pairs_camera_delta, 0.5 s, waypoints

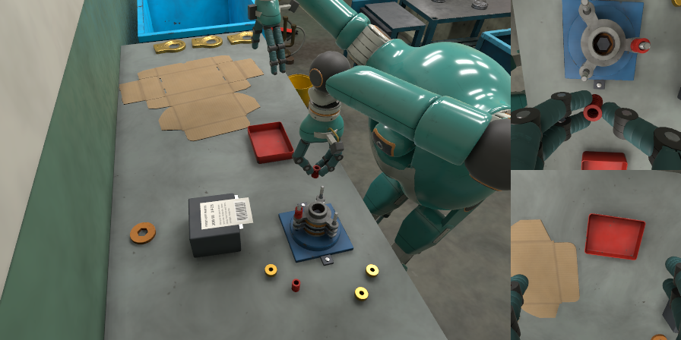R 28 -302 945, 1 72 70, 39 64 -66, 126, tips 0 -75 146, 12 74 147, -12 74 147. L 134 -5 800, 1 72 69, -98 16 -15, 8, tips 0 13 144, 12 -12 146, -12 -12 145. Base. Camera 715, -1 -72 -70

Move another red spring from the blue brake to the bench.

R: position x=-1 y=+0 z=+1 | L: position x=-71 y=-8 z=+80 rotation rx=-0.2 ry=+0.7 rz=+0.7 grip=-8 thumb thumb_x=+0 thumb_y=-6 thumb_z=-3 index index_x=+0 index_y=+5 index_z=-2 middle middle_x=+0 middle_y=+3 middle_z=-1 | base forward=+0 left=+0 turn_left=+0.0
